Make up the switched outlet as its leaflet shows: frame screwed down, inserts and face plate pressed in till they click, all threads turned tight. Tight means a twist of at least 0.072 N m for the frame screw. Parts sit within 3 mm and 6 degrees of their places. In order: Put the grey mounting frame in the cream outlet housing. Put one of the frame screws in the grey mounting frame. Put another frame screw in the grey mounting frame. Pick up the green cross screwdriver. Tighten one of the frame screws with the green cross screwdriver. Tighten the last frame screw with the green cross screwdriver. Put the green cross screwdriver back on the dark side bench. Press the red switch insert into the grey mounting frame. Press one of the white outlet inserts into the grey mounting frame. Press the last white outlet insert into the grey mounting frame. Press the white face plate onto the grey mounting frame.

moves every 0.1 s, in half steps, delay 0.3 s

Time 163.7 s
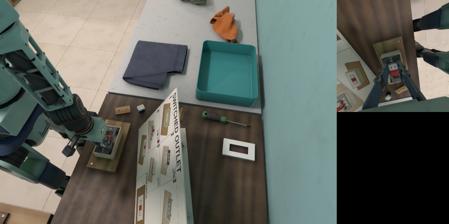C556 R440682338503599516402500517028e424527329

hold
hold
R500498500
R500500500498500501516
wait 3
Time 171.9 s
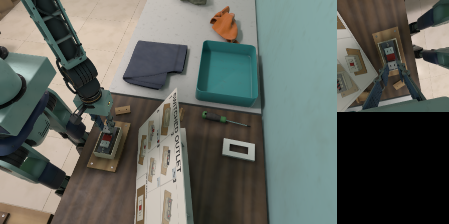C556 R443676351500600499402500517028e423521363

R500518500
R500520500
R500520500
R500518500
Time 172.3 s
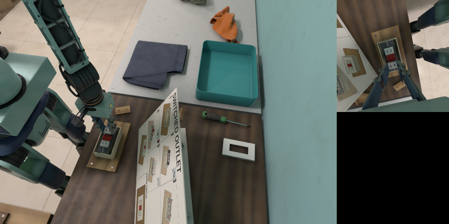C556 R443679351499600500402499517028e426523360

R500518500
R502520499
R502522499
hold
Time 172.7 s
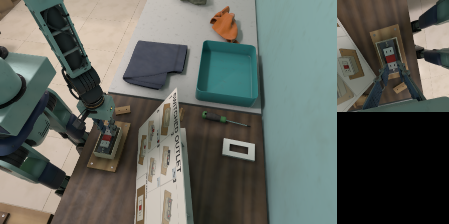C556 R443682351500600500402500517028e430526357

hold
R502514499
R500506500
R500500500
R502498499
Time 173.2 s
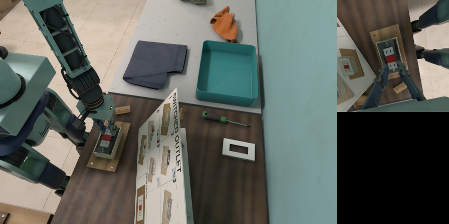C556 R443682351500600500402500517028e430526356

hold
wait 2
R502500499500502500516
hold
hold
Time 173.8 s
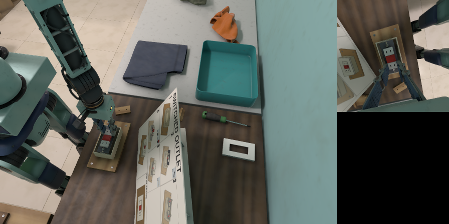C556 R443682351500600500402500517028e429526356

hold
hold
hold
R498488501
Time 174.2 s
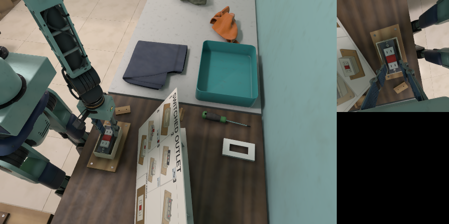C556 R443682351500600500402500518044e429526356

R500474504500500500540
R513466525499506498540
R531466547498516496540
R544476569500522496540e471494593
R552486586499526494529e477506597
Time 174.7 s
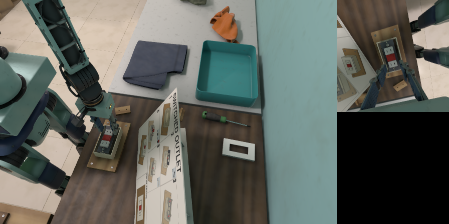C556 R443678352500600500402500519048e427523359

R559492589498530492500e480514593
R564492586500530491500e482520588
R574494575500530491500e488526578
R586498564502532490500e500534565
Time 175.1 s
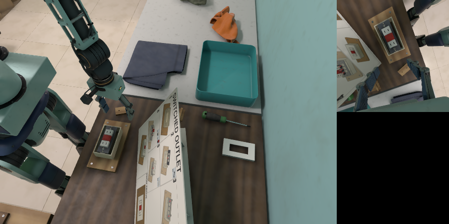C556 R455673370505600498408505539094e419523383

R595502546502532490500
R601502532502532490500
R604504523504530489500
R604504519504530489500
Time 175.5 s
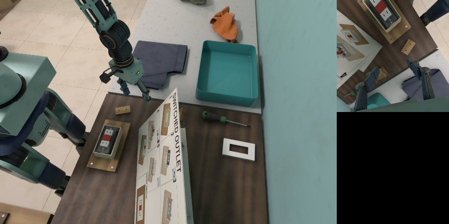C556 R474673384511599496421511560094e418531399

R606506509504530489500e535554525
R608506501505530488500e540556518
R607506486505532488500e545554504
R604506474505530488500e546552494
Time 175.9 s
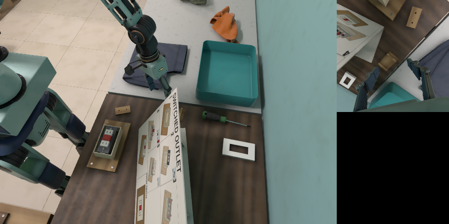C556 R494674388516599495436514575094e423539405

R604506470507530487500e549554486
R604506465507530487500
R603506459507530487500
R599506452507530487500
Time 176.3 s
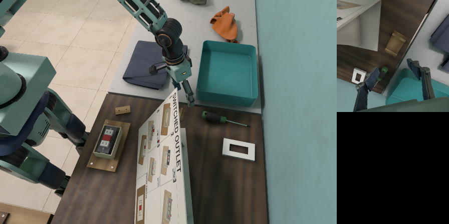C556 R520675385522597494459515590094e436555407

R594506441507532487500
R584506431507530487500e542548454
R570504417509528487500e539540449
R561504408509528487500
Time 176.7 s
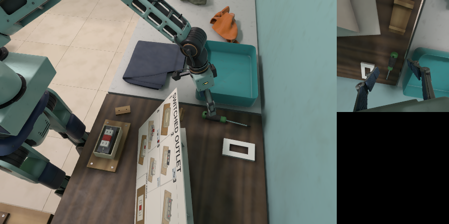C556 R539676377527596493480513597094e444565402

R558504403507528487500
R555504405507526487500
R550504409507524487500
R545508421508522489500
